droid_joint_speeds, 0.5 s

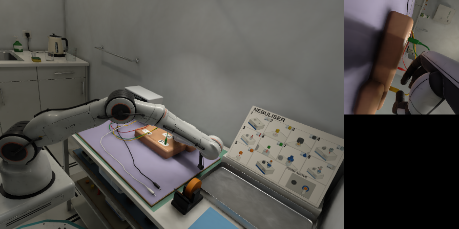R joints 39 57 61 31 119 122, 755 -207 898, 84 45 -31, -45 89 5, 7, tips 24 46 155, 25 88 157, 9 61 104, -14 58 90, -30 56 82. Torso joints 400. Base. Camera -98 -721 1424, 74 54 -39, 64 -75 16

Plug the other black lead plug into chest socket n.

[0.02, -0.11, 0.01, -0.04, 0.07, 0.05, 0.95, 0.000, 0.000, 0.000, 0.000, 0.000, 0.000, 0.000, 0.001, 0.002, 0.000, -0.002, 0.004, -0.001, 0.000, 0.002, 0.000, 0.000, 0.000, 0.000]
